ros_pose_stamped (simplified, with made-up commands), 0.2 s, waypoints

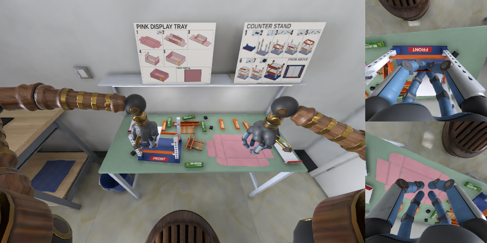R 478 -381 189, 0 1 -100, 38 92 1, 21, tips 0 -20 179, 20 0 179, 0 21 179, -21 0 179. L 503 186 183, 1 0 -100, -65 76 0, 6, tips 0 12 178, 12 0 178, -1 -13 177, -12 -1 178. Base. Head 0 46. Camera 116 -2 765, 69 0 -72, 0 -100 0
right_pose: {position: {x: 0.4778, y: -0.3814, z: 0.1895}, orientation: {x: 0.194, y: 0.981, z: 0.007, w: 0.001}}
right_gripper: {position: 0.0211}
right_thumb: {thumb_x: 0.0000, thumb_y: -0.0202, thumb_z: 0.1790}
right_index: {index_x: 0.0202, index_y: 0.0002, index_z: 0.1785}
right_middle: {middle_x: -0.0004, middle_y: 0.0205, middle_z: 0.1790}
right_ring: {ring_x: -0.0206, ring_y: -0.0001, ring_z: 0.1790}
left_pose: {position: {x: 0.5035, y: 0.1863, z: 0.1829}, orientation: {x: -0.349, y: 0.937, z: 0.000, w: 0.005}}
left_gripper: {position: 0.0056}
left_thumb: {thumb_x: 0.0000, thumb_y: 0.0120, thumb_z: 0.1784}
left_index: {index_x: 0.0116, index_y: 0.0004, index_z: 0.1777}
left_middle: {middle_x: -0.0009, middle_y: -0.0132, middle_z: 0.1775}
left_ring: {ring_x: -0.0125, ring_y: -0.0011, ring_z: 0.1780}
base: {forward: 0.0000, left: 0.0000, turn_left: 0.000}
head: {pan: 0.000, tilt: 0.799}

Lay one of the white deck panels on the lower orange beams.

right_pose: {position: {x: 0.4737, y: -0.3991, z: 0.1877}, orientation: {x: 0.216, y: 0.976, z: 0.003, w: 0.001}}
right_gripper: {position: 0.0210}
right_index: {index_x: 0.0203, index_y: 0.0003, index_z: 0.1785}
right_middle: {middle_x: -0.0003, middle_y: 0.0209, middle_z: 0.1790}
right_ring: {ring_x: -0.0205, ring_y: -0.0001, ring_z: 0.1790}
left_pose: {position: {x: 0.5042, y: 0.1936, z: 0.1644}, orientation: {x: -0.351, y: 0.936, z: -0.002, w: 0.001}}
left_gripper: {position: 0.0000}
left_thumb: {thumb_x: -0.0010, thumb_y: 0.0010, thumb_z: 0.1723}
left_index: {index_x: -0.0014, index_y: -0.0036, index_z: 0.1697}
left_middle: {middle_x: 0.0005, middle_y: 0.0019, middle_z: 0.1677}
left_ring: {ring_x: 0.0055, ring_y: 0.0049, ring_z: 0.1670}
base: {forward: -0.0001, left: 0.0000, turn_left: 0.000}
